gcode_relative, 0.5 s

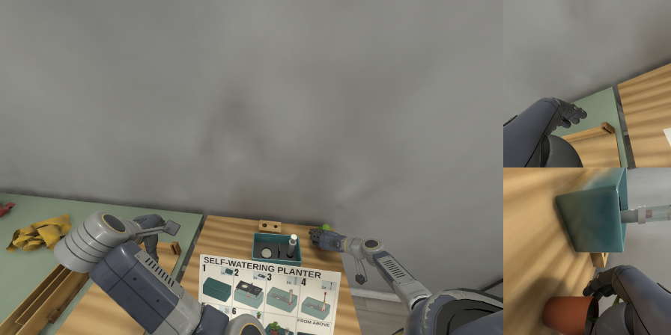R 501 -436 58, 61 -25 -75, 38 93 0, 58, tips 18 13 125, 21 86 127, 4 85 126, -13 104 122, -28 104 103. L 440 169 350, 0 0 -100, -100 0 0, 96, tips 15 12 123, 21 -106 124, 4 -106 125, -13 -107 122, -28 -104 102. Base. Camera 118 -21 817, 79 -17 -59, -21 -98 0

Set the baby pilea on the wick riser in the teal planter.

T1 G91 G1 X0.0 Y0.0 Z0.0 A0.0 B0.0 C0.0 S36.0
T1 M100 (thumb) 0.0 1.1 -0.3
T1 M100 (index) 0.0 -3.4 -0.2
T1 M100 (middle) 0.0 -8.9 -0.4
T1 M100 (ring) 0.0 1.9 0.0
